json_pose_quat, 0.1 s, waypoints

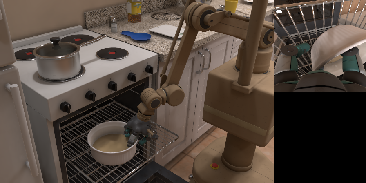R 263 585 613, 20 28 -94, 56 76 34, 62, tips 0 -41 120, 35 20 119, -36 21 120. Camera -439 1291 1414, 61 -63 -49, -72 -69 0
{"arm": {"position": [0.263, 0.585, 0.613], "rotation": [0.054, 0.308, 0.935, 0.165], "gripper": 0.062, "thumb": [0.000, -0.041, 0.120], "index": [0.035, 0.020, 0.119], "middle": [-0.036, 0.021, 0.120]}}

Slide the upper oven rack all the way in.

{"arm": {"position": [0.260, 0.579, 0.652], "rotation": [0.059, 0.307, 0.934, 0.173], "gripper": 0.061, "thumb": [0.000, -0.041, 0.119], "index": [0.035, 0.021, 0.119], "middle": [-0.036, 0.021, 0.119]}}
